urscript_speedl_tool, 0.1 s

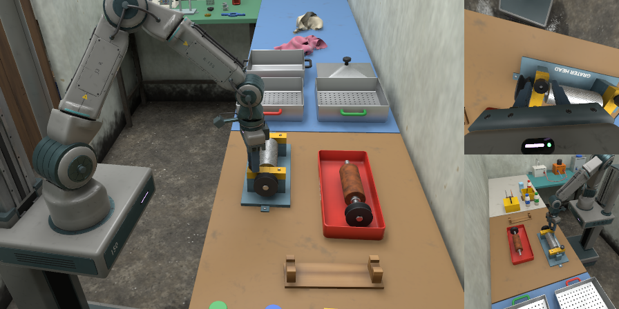R 22 690 994, 1 100 0, -18 0 98, 42. Camera 1647, -3 55 83, 100 5 0

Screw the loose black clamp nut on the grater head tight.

speedl(in_tool([0.000, -0.005, -0.054, 0.00, 0.00, 0.00]), a=5)
rq_move(158)
